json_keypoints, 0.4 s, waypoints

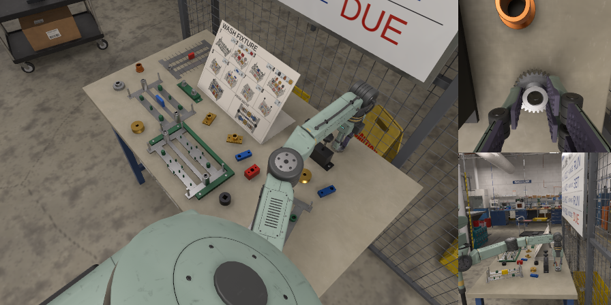R 881 216 33, 0 0 -100, 100 -4 0, 26. Base. Camera 104 -48 958, 38 44 -81, 75 -66 0
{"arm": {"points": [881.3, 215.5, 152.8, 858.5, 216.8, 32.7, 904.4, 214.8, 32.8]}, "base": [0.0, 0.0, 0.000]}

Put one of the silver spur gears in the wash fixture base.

{"arm": {"points": [864.7, 198.0, 236.7, 846.0, 199.2, 116.6, 883.8, 197.5, 116.7]}, "base": [0.1, 0.1, 0.000]}
